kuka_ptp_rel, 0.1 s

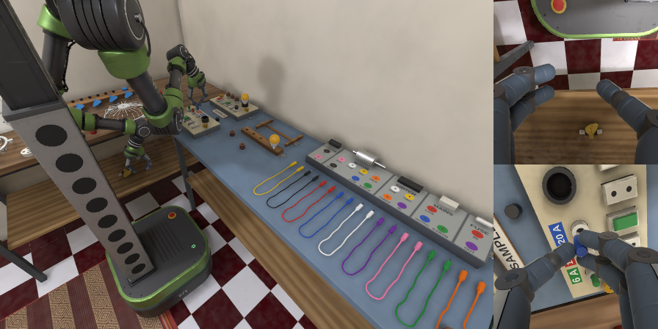R joints -51 21 98 -32 -99 -129, 452 149 908, -7 1 -100, -98 19 7, 1, tips 0 -8 145, 12 11 147, -12 8 146. L joints -7 -39 104 0 -104 0, 104 220 619, 0 0 -100, -99 12 0, 40, tips 0 29 145, 12 -28 147, -12 -28 146. Torso joints 596. Base. Camera -31 -824 1413, 48 59 -65, 77 -64 0

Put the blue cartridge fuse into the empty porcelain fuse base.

R: PTP_REL {A1 -0.01, A2 -0.06, A3 -0.29, A4 0.02, A5 0.29, A6 0.19}
R: GRIP(0.0)
L: PTP_REL {A1 0.06, A2 0.00, A3 -0.01, A4 -0.03, A5 0.01, A6 -0.05}
L: GRIP(40.2)
